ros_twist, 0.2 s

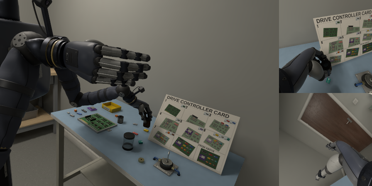R 523 -144 532, 80 60 2, 60 -80 -2, 96, tips 15 -12 123, 21 106 124, 4 106 125, -13 107 122, -28 104 102. L 527 380 146, 48 -21 -85, -39 -92 0, 31, tips 15 -23 124, 22 -68 125, 4 -70 126, -12 -63 122, -28 -64 110. Camera 615 -510 567, -16 94 -29, 97 21 14

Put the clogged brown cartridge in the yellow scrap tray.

right_twist: {linear: {x: 0.000, y: 0.000, z: 0.000}, angular: {x: 0.00, y: 0.00, z: 0.00}}
right_gripper: {position: 0.096}
right_thumb: {thumb_x: 0.000, thumb_y: 0.000, thumb_z: 0.000}
right_index: {index_x: 0.000, index_y: 0.000, index_z: 0.000}
right_middle: {middle_x: 0.000, middle_y: 0.000, middle_z: 0.000}
right_ring: {ring_x: 0.000, ring_y: 0.000, ring_z: 0.000}
right_little: {little_x: 0.000, little_y: 0.000, little_z: 0.000}
left_twist: {linear: {x: -0.175, y: 0.200, z: -0.003}, angular: {x: 0.02, y: 0.05, z: 0.42}}
left_gripper: {position: 0.016}
left_thumb: {thumb_x: 0.001, thumb_y: 0.015, thumb_z: 0.005}
left_index: {index_x: -0.001, index_y: -0.005, index_z: 0.000}
left_middle: {middle_x: 0.000, middle_y: 0.000, middle_z: 0.000}
left_ring: {ring_x: 0.000, ring_y: 0.000, ring_z: 0.000}
left_little: {little_x: 0.000, little_y: 0.000, little_z: 0.000}
